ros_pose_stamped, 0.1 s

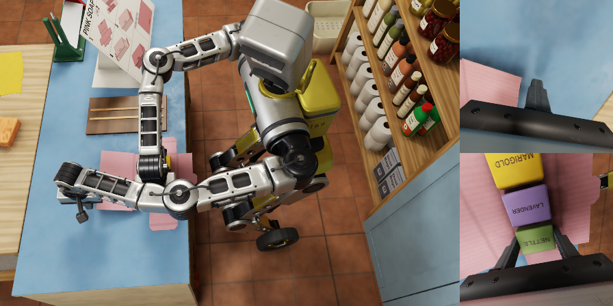R 409 119 19, 0 0 -100, -99 16 0, 63. L 621 103 32, 7 -1 -100, 98 -17 7, 0. Base. Camera 340 567 1121, -14 -44 -89, -97 24 3
right_pose: {position: {x: 0.4095, y: 0.1186, z: 0.0188}, orientation: {x: -0.648, y: 0.762, z: 0.001, w: 0.001}}
right_gripper: {position: 0.0631}
left_pose: {position: {x: 0.6206, y: 0.1029, z: 0.0324}, orientation: {x: 0.763, y: 0.645, z: 0.022, w: 0.027}}
left_gripper: {position: 0.0000}
base: {forward: 0.0000, left: 0.0000, turn_left: 0.000}

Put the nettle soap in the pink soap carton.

right_pose: {position: {x: 0.4095, y: 0.1173, z: 0.0188}, orientation: {x: -0.648, y: 0.762, z: 0.001, w: -0.003}}
right_gripper: {position: 0.0781}
left_pose: {position: {x: 0.6208, y: 0.1028, z: 0.0322}, orientation: {x: 0.763, y: 0.645, z: 0.022, w: 0.027}}
base: {forward: -0.0001, left: 0.0001, turn_left: 0.000}
